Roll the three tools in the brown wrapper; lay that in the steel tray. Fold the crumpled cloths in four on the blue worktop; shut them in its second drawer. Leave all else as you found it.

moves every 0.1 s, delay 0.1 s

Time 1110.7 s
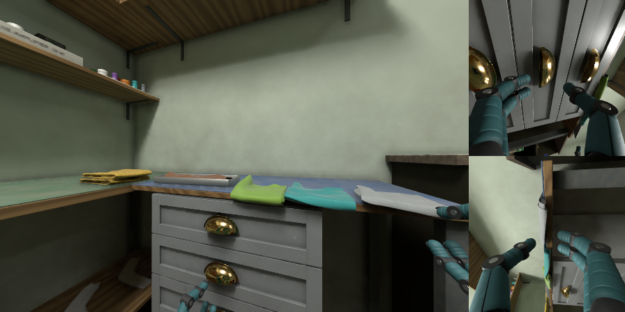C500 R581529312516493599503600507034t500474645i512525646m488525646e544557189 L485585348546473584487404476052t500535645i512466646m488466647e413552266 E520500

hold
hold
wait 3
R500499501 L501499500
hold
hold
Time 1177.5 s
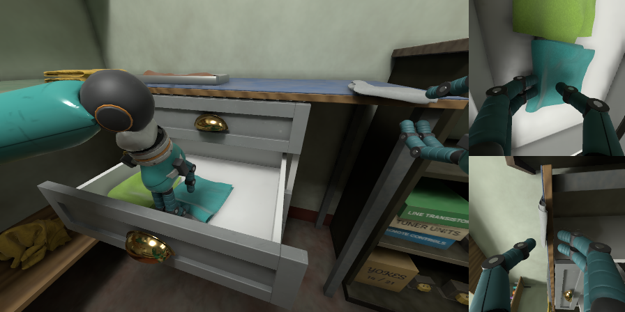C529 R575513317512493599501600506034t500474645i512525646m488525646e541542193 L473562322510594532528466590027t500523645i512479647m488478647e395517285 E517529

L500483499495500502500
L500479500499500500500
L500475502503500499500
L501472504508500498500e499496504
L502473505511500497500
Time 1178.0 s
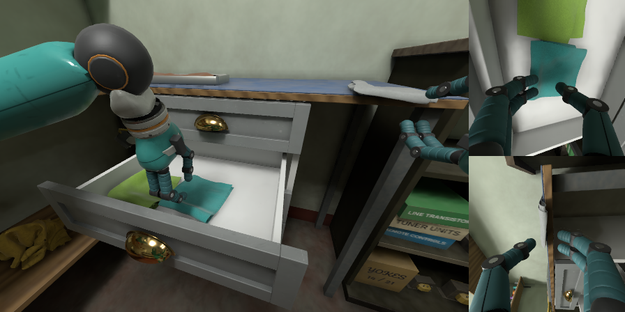C529 R575513317512493599501600506034t500474645i512525646m488525646e541542193 L473552322509595529528470591027t500523645i512479646m488479646e396514290 E517529

L501483503
L500494501503499499500
hold
L501500500
R501500499 Lt500502500i500498500m500498500
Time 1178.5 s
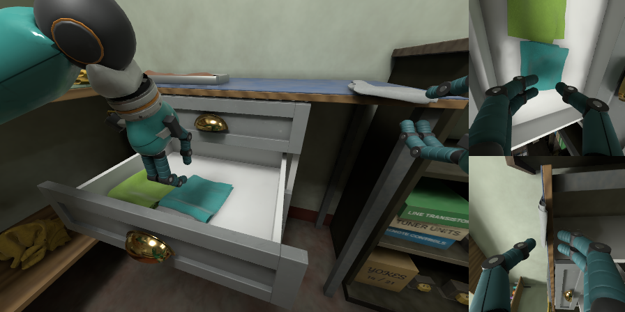C529 R575513317512493599501600506034t500474645i512525646m488525646e541542193 L473544323512591539526460588027t500522645i512479646m488479646e396513291 E517529

R504501498 L505497501501501499500
R508503495500501501500 L511494502502501499500
R514506491499502501500 L518490504504500498500
R518508488497502500500 L523487506506500497500
R520508488497502500500 L526486506507501497500
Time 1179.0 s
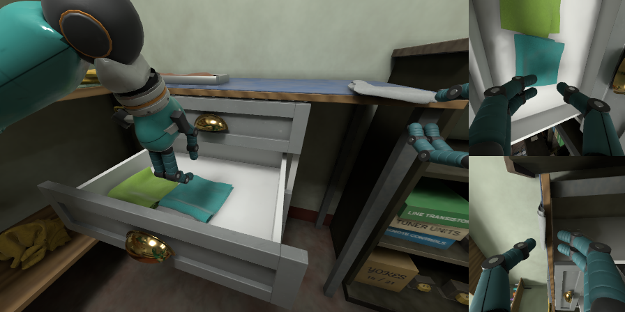C529 R579514315514494599500600506034t500474645i512525646m488525646e543542191 L478542325514590542526456586030t500524645i512477646m488477646e400514293 E517529

R520508488498503500500 L527486506508501497500
R520509487498503500500 L527487505508501496500
R520509487497503501500e513497487 L527487504509501495500e523507507
R520509487497502501500e514497487 L527487504509501495500e523507506
R520510487498502500500e511497487 L528488504509501496500e522505507
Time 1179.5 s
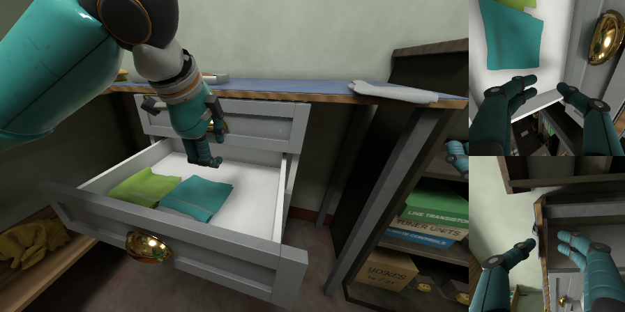C529 R589519308518499598500600501034t500474645i512525646m488525646e549541185 L492534328520582554524442578031t500524645i512477646m488477646e412517299 E517529

R519511487498503500500e510496487 L528489504509502496500e522504507
R519511487498503501500e511496487 L527488504509502495500
R519510487498502501500 L527488503509502495500
R519510487498502500500 L528489502509501495500
R519511487497502500500 L529489502509501496500
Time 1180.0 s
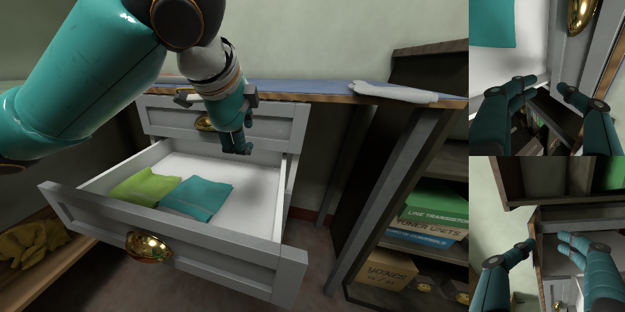C529 R600525301522503597499600497034t500474645i512525646m488525646e555539178 L507527330528570566521428567031t500524645i512477646m488477646e424519303 E517529

R518511488498502501500 L528490501508502496500
R514509490498502501500 L528490499508502496500
R510506493 L529490498508502496500
R505503497 L529490499508502496500
L529491499508502496500
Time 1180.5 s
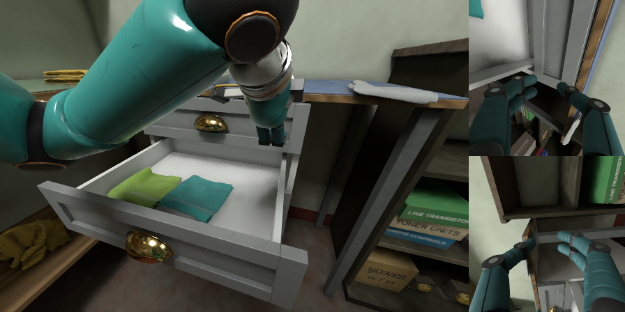C529 R608529295525507597498600493034t500474645i512525646m488525646e561536172 L523522331535556575517418554031t500524645i512477646m488477646e437519306 E517529

R500500500 L529491498509502496500
L529491497508502497500
L529491497508502497500
L529492496508502497500
L529494495507501497500
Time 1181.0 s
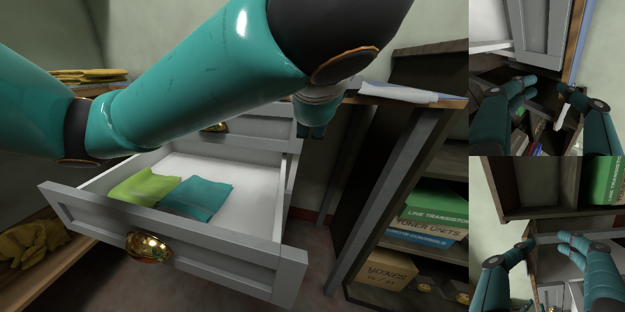C529 R609530295525507596498600493034t500474645i512525646m488525646e561536172 L539516330541542581513409540031t500524645i512477646m488477646e450518306 E517529

L530494494507501497500
L530494494507501497500
L529494494506501498500
L529495493506501498500
L530495492507500498500
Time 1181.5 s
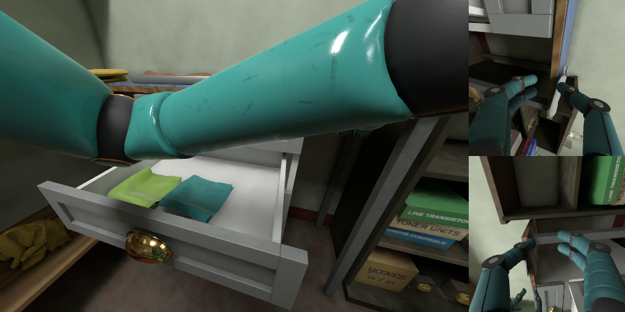C529 R609530295525507596498600493034t500474645i512525646m488525646e561536172 L557512327544528585508404527031t500524645i512477646m488477646e466516304 E517529

L530496492507500498500
L528496493506499498500
L522498494505499498500
L516498495503500499500
L508499498
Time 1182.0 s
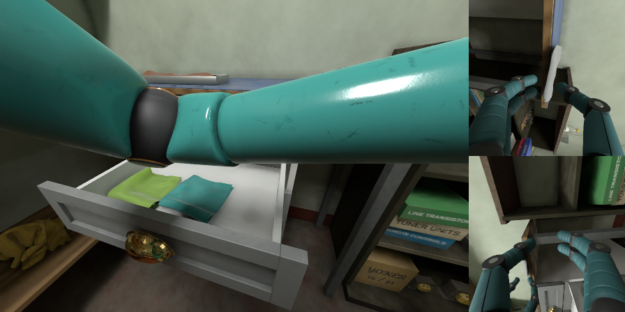C529 R609530295525507596498600493034t500474645i512525646m488525646e561536172 L570510324543517588505402517031t500524645i512477646m488477646e477515300 E517529

hold
L500500500500500500500
hold
hold
L501500503
L502501506500499500500
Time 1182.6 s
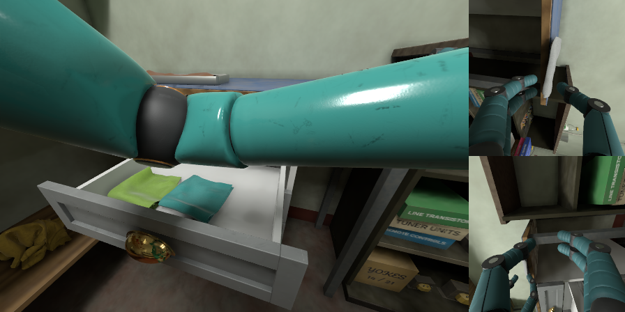C529 R609530295525507596498600493034t500474645i512525646m488525646e561536172 L572510323544516588505401516031t500524645i512477646m488477646e479514300 E517529

L504501509
L506500510500499500500
L507500512500498500500
L507500512
L507500512500498501500
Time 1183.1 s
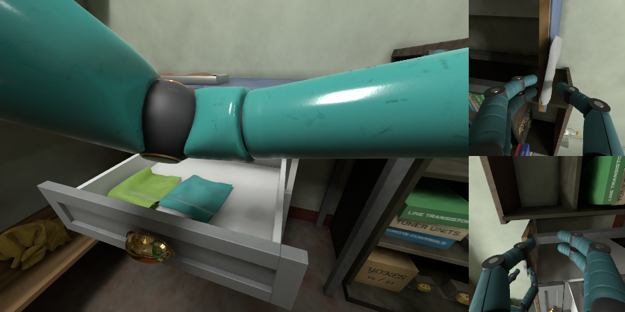C529 R609530295525507596498600493034t500474645i512525646m488525646e561536172 L575510329541516590504401516031t500524645i512477646m488477646e481513300 E517529

L506500512
L505500509500499500500
L503501506500499500500
L502500503
hold
